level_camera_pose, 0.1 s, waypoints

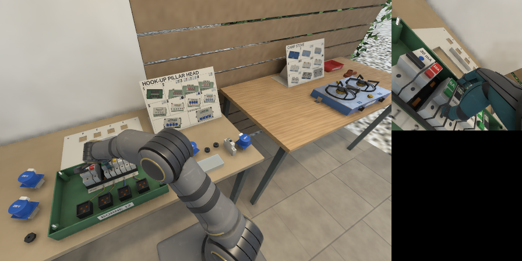R -371 594 408, -1 100 0, -44 0 90, 39, tips 12 11 104, 17 63 105, 4 64 105. Base. Camera 662, 0 70 71, 100 0 0
R407648352499600500456500590039t500500500i500500500m500500500 B500500500

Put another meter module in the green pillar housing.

R407648352500600500456500590025t501524495i500487497m500492498 B500499500
